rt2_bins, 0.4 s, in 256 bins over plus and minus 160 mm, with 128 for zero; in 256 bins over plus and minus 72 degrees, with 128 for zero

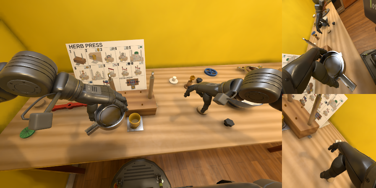R 357 -282 114, 1 1 -100, 94 34 1, 85, tips 15 -3 124, 24 97 126, 6 96 125, -10 41 66, -22 39 59. L 296 92 167, 0 0 -100, -28 96 0, 96, tips 15 12 123, 21 -110 122, 4 -106 125, -13 -100 122, -28 -100 104. Base. Head -5 45. Camera 104 -7 489, 65 -6 -76, -8 -100 0

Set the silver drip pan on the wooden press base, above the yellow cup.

0 135 66 103 127 128 106 30 128 128 128 128 128 128 128 128 128 128 128 128 128 128 128 152 100 133 128 128 157 14 128 128 128 127 129 128 128 128 128 129 128 128 128 128 128 128 128 128 128 128
